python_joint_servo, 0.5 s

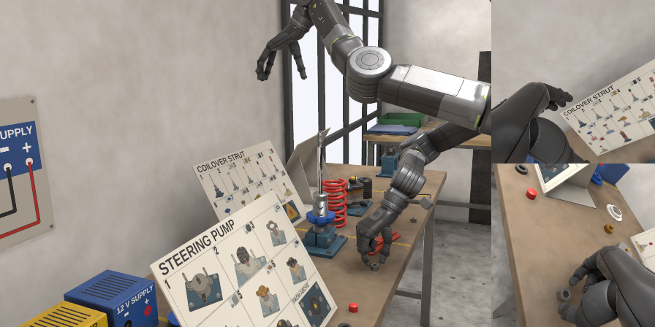R joints 59 11 -95 105 26 -66 58, 339 122 27, 0 0 -100, 70 71 0, 15, tips 15 26 125, 15 68 126, 6 44 74, -10 40 66, -22 39 60. L joints 105 3 -50 51 46 -101 35, 614 48 501, 0 0 -100, -100 0 0, 96, tips 15 12 123, 21 -106 124, 4 -106 125, -13 -107 122, -28 -104 102. Torso joints 320. Base. Camera 78 1254 567, 47 -85 -23, -88 -48 -5
right.servo_j([1.035, 0.191, -1.666, 1.832, 0.452, -1.145, 1.015])
right.gripper.move(0.015)
right.move_thumb(0.015, 0.026, 0.125)
right.move_index(0.015, 0.068, 0.126)
right.move_middle(0.006, 0.044, 0.074)
right.move_ring(-0.010, 0.040, 0.066)
right.move_little(-0.022, 0.039, 0.060)
left.servo_j([1.828, 0.046, -0.870, 0.888, 0.811, -1.769, 0.613])
left.gripper.move(0.096)
left.move_thumb(0.015, 0.012, 0.123)
left.move_index(0.021, -0.106, 0.124)
left.move_middle(0.004, -0.106, 0.125)
left.move_ring(-0.013, -0.107, 0.122)
left.move_little(-0.028, -0.104, 0.102)
torso.move(0.320)
base.move(0.000, 0.000, 0.000)

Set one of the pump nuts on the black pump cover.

right.servo_j([1.014, 0.189, -1.676, 1.809, 0.428, -1.123, 1.015])
right.gripper.move(0.012)
right.move_thumb(0.015, 0.030, 0.124)
right.move_index(0.015, 0.065, 0.126)
right.move_middle(0.006, 0.044, 0.075)
right.move_ring(-0.010, 0.040, 0.067)
right.move_little(-0.021, 0.039, 0.060)
